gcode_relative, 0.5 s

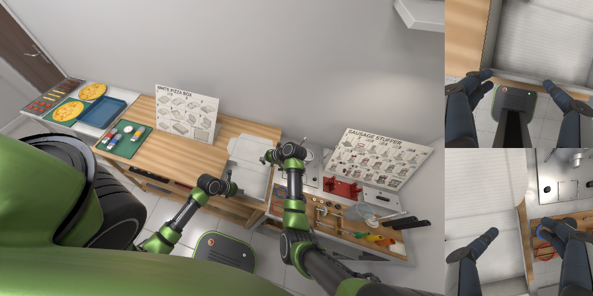R 576 -105 933, 19 -13 -97, -5 -99 12, 69, tips 0 -43 145, 12 44 147, -12 42 147. L 381 75 910, 32 0 -95, 11 -99 4, 83, tips 0 49 146, 12 -51 145, -12 -51 147. Base. Camera 96 22 1737, 52 17 -84, 32 -95 0

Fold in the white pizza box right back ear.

T1 G91 G1 X16.4 Y4.1 Z-35.0 A-0.7 B-1.2 C0.6 S52.2
T1 M100 (thumb) 0.0 6.7 0.0
T1 M100 (index) 0.0 -6.9 0.0
T1 M100 (middle) 0.0 -6.8 0.1
T2 G91 G1 X0.0 Y0.0 Z0.0 A0.0 B0.0 C0.0 S85.8
